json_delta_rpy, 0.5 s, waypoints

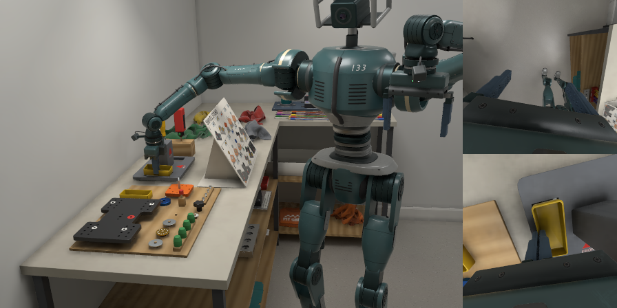R 308 -681 48, -9 -10 -99, -90 -42 12, 2. L 476 325 392, 0 0 -100, 0 -100 0, 110. Base. Camera 1488 565 673, -76 -56 -32, -58 81 -4

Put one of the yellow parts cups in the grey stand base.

{"right": {"position": {"x": -2.3, "y": -2.2, "z": -11.2}, "rotation": {"roll": 5.9, "pitch": -4.7, "yaw": -0.2}, "grip": 0.00}, "left": {"position": {"x": 0.2, "y": 0.4, "z": -0.4}}, "base": {"forward": -0.1, "left": 0.1, "turn_left": 0.0}}
